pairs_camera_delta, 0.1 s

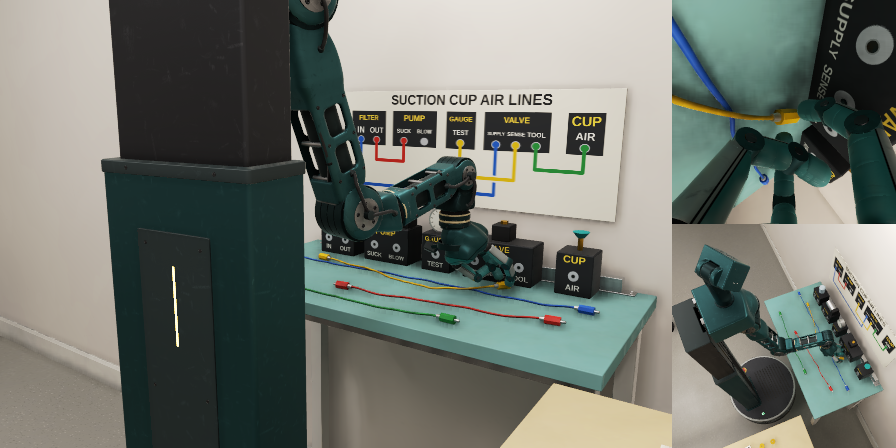R 324 114 1215, 65 69 31, 72 -70 4, 34, tips 0 29 106, 20 12 152, -20 11 153. Base. Camera 376, 0 -98 -20

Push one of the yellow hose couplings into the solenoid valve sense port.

position x=+0 y=+10 z=+1 rotation rx=+0.1 ry=+0.0 rz=+0.0 grip=+1 thumb thumb_x=+0 thumb_y=+0 thumb_z=+0 index index_x=+0 index_y=+0 index_z=+1 middle middle_x=-1 middle_y=+0 middle_z=+0 | base forward=+0 left=+0 turn_left=+0.0
